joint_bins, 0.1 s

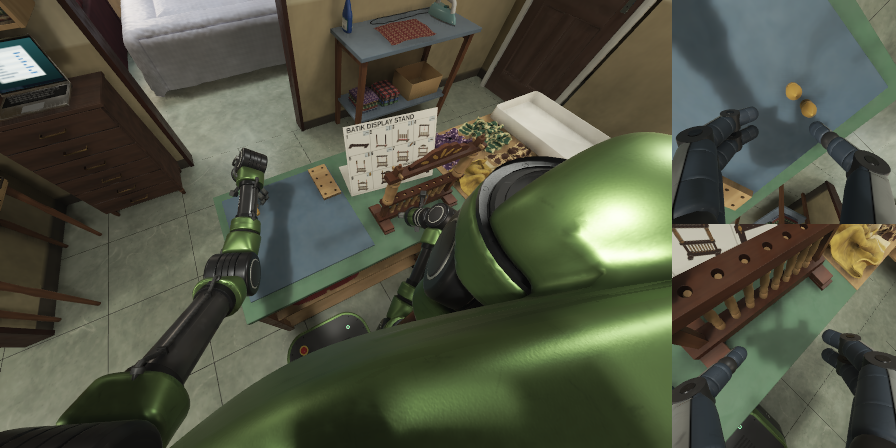R joints 53 -18 131 32 -89 68, 339 -490 140, 28 -55 -79, -64 -72 27, 83, tips 0 -50 145, 12 50 147, -12 50 147. L joints -22 39 58 -36 -76 -118, 706 33 122, 2 1 -100, 79 61 2, 56, tips 0 37 145, 12 -36 146, -12 -36 147. Torso joints 665. Base. Head -26 61. Camera 92 -30 853, 43 -21 -88, -43 -90 0

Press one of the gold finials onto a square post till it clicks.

128 128 128 128 128 128 168 128 128 128 128 128 128 128 128 128 129 129 122 129 133 130 113 128 128 128 128 128 128 128 128 128 128 128 128 128 128 128
